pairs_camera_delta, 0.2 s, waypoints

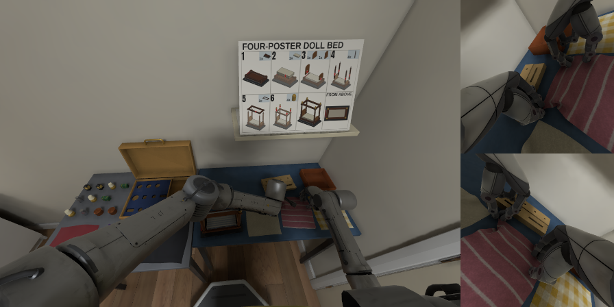R 398 261 823, -1 73 68, -18 -67 72, 23, tips 15 31 134, 26 71 136, 7 70 135, -11 43 71. L 252 238 846, -4 71 70, -53 58 -62, 2, tips 17 -41 134, 25 -60 136, 7 -59 135, -11 -43 72. Base. Head -4 45. Camera 784, 0 -71 -71

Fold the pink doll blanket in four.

R: position x=+1 y=+2 z=+2 rotation rx=-0.3 ry=+0.1 rz=+0.0 grip=+2 thumb thumb_x=+0 thumb_y=-1 thumb_z=+0 index index_x=+0 index_y=+2 index_z=+0 middle middle_x=+0 middle_y=+1 middle_z=+1 ring ring_x=+0 ring_y=+0 ring_z=+0 | L: position x=+0 y=-3 z=-3 rotation rx=-0.1 ry=+0.0 rz=+0.0 grip=+3 thumb thumb_x=+0 thumb_y=+0 thumb_z=+0 index index_x=+0 index_y=-1 index_z=+0 middle middle_x=+0 middle_y=-2 middle_z=+0 ring ring_x=+0 ring_y=+0 ring_z=+1 | base forward=+0 left=+0 turn_left=+0.0
